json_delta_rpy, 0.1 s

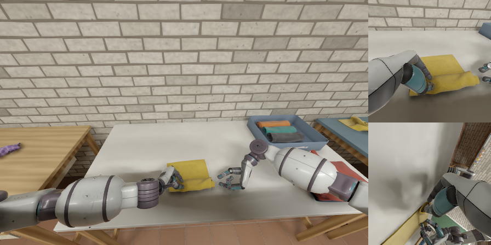R 533 -199 836, 8 91 -40, -90 -11 -43, 2, tips 21 42 153, 24 75 155, 9 54 93. L 522 16 830, 5 -53 -84, -98 -18 6, 1, tips 21 -43 153, 24 -73 155, 9 -55 93. Base. Head 0 38. Camera 174 0 1503, 79 0 -62, 0 -100 0

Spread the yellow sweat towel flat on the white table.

{"right": {"position": {"x": 1.3, "y": -1.7, "z": 6.9}, "rotation": {"roll": -0.5, "pitch": -3.0, "yaw": 1.5}}, "left": {"position": {"x": 0.0, "y": 0.0, "z": 3.8}, "grip": 0.02}}
